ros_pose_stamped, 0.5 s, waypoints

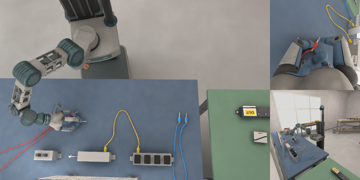R 556 -117 17, 10 77 -63, 99 -12 0, 9, tips 0 -17 158, 37 0 158, 0 11 156, 24 0 99. Base. Camera 833 244 1292, -31 0 -95, 16 99 -5
pose: {position: {x: 0.5564, y: -0.1171, z: 0.0166}, orientation: {x: -0.676, y: -0.598, z: -0.324, w: 0.286}}
gripper: {position: 0.0089}
thumb: {thumb_x: 0.0000, thumb_y: -0.0172, thumb_z: 0.1581}
index: {index_x: 0.0368, index_y: 0.0000, index_z: 0.1577}
middle: {middle_x: 0.0000, middle_y: 0.0107, middle_z: 0.1564}
ring: {ring_x: 0.0237, ring_y: 0.0000, ring_z: 0.0986}
base: {forward: 0.0000, left: 0.0000, turn_left: 0.000}

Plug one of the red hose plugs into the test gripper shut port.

pose: {position: {x: 0.5564, y: -0.1171, z: 0.0266}, orientation: {x: -0.676, y: -0.598, z: -0.321, w: 0.285}}
gripper: {position: 0.0000}
thumb: {thumb_x: 0.0000, thumb_y: -0.0161, thumb_z: 0.1579}
index: {index_x: 0.0366, index_y: 0.0000, index_z: 0.1579}
middle: {middle_x: 0.0000, middle_y: 0.0044, middle_z: 0.1535}
ring: {ring_x: 0.0237, ring_y: 0.0000, ring_z: 0.0994}
base: {forward: 0.0002, left: 0.0000, turn_left: -0.001}
